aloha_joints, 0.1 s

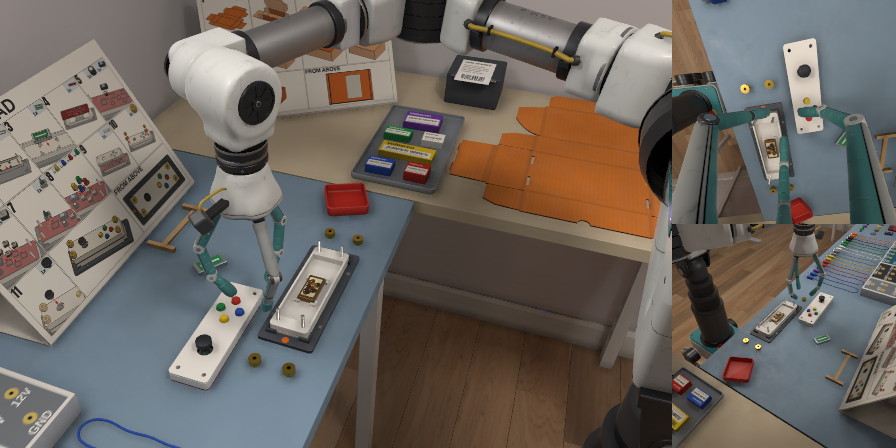R joints 103 17 -94 86 -84 88 -75, 535 57 883, 0 1 -100, 81 -59 0, 50, tips 0 -31 199, 27 16 199, -27 16 199. Torso joints 254. Base. Camera 197 564 1470, 31 -72 -62, -92 -40 1
[1.805, 0.303, -1.634, 1.506, -1.469, 1.543, -1.318, 0.29, 0.000, -0.031, 0.199, 0.027, 0.016, 0.199, -0.027, 0.016, 0.199, 0.254, 0.000, 0.000, 0.000]

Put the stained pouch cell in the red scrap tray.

[1.818, 0.432, -1.652, 1.669, -1.462, 1.530, -0.610, 0.32, 0.000, -0.036, 0.199, 0.030, 0.017, 0.199, -0.031, 0.018, 0.199, 0.254, 0.000, 0.000, 0.000]
